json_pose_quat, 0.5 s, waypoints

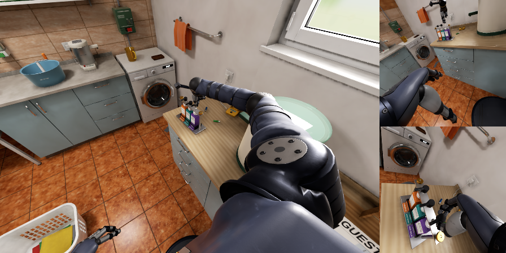R 597 -582 211, 0 0 -100, 56 -83 0, 16, tips 15 31 124, 24 61 125, 6 63 124, -10 43 56, -22 42 51. L 304 120 145, -18 -29 -94, -66 74 -10, 96, tips 15 12 123, 21 -106 124, 4 -106 125, -13 -107 122, -28 -104 102. Base. Head -44 47. Camera 108 -55 776, 49 -47 -73, -69 -72 0
{"right": {"position": [0.597, -0.582, 0.211], "rotation": [0.002, 0.956, 0.292, 0.001], "gripper": 0.016, "thumb": [0.015, 0.031, 0.124], "index": [0.024, 0.061, 0.125], "middle": [0.006, 0.063, 0.124], "ring": [-0.010, 0.043, 0.056], "little": [-0.022, 0.042, 0.051]}, "left": {"position": [0.304, 0.120, 0.145], "rotation": [0.135, 0.344, -0.923, 0.106], "gripper": 0.096, "thumb": [0.015, 0.012, 0.123], "index": [0.021, -0.106, 0.124], "middle": [0.004, -0.106, 0.125], "ring": [-0.013, -0.107, 0.122], "little": [-0.028, -0.104, 0.102]}, "base": [0.000, 0.000, 0.000], "head": [-0.766, 0.821]}

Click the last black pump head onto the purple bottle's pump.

{"right": {"position": [0.597, -0.582, 0.207], "rotation": [0.002, 0.955, 0.296, 0.001], "gripper": 0.000, "thumb": [0.017, 0.058, 0.114], "index": [0.022, 0.049, 0.121], "middle": [0.006, 0.050, 0.119], "little": [-0.021, 0.041, 0.052]}, "base": [0.000, 0.000, 0.001]}
